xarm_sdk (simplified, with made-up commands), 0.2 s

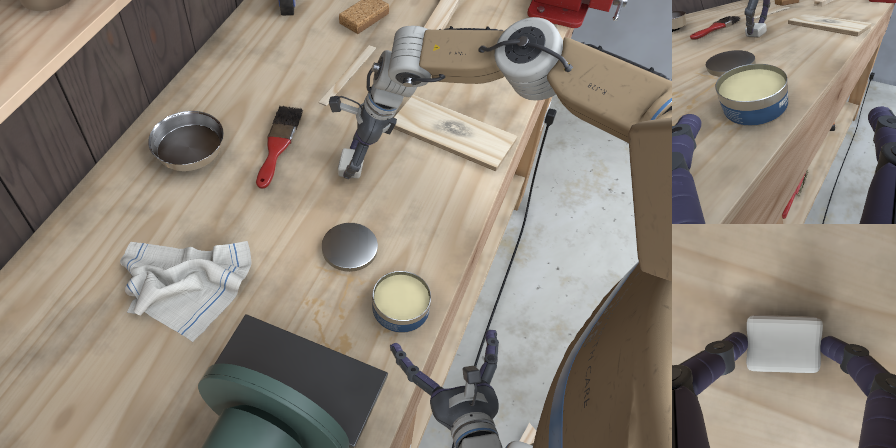R 578 -433 27, 33 9 -94, 25 -97 0, 55, tips 0 -36 146, 0 36 147. L 274 -104 68, 52 -81 -26, -84 -54 0, 126, tips 0 74 146, 0 -74 147. Camera 189 398 1019, 28 -54 -79, -90 -43 -3
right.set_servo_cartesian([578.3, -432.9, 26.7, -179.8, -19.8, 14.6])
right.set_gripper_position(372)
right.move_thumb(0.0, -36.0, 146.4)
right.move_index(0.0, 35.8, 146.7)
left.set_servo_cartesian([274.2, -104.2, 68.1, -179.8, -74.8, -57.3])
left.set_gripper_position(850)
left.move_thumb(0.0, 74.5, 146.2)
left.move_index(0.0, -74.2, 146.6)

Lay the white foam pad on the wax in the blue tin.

right.set_servo_cartesian([578.3, -433.0, 26.8, -179.8, -19.8, 14.6])
right.set_gripper_position(220)
right.move_thumb(0.0, -29.3, 145.6)
right.move_index(0.0, 29.1, 145.8)
left.set_servo_cartesian([274.3, -104.4, 68.0, -179.7, -74.8, -57.3])
left.move_thumb(0.0, 74.4, 146.3)
left.move_index(0.0, -74.1, 146.7)
